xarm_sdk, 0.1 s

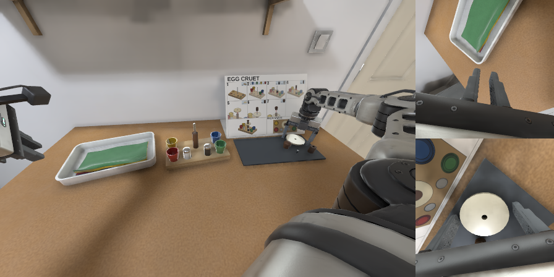R 293 -697 24, 0 0 -100, -94 -33 0, 95. L 521 135 221, 50 0 -87, -87 0 -50, 18. Base. Head -35 38. Camera 110 -50 432, 64 -46 -61, -58 -81 0
right.set_servo_cartesian([293.1, -697.3, 24.0, -180.0, 0.3, -70.6])
right.set_gripper_position(733)
left.set_servo_cartesian([521.5, 134.8, 221.2, -150.0, -0.1, -90.0])
left.set_gripper_position(140)
base.move(0.0, 0.0, 0.0)
head.move(-35.4, 37.7)

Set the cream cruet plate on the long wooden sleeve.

right.set_servo_cartesian([293.4, -697.3, 24.1, -180.0, 0.3, -70.1])
right.set_gripper_position(702)
base.move(0.1, 0.0, 0.0)
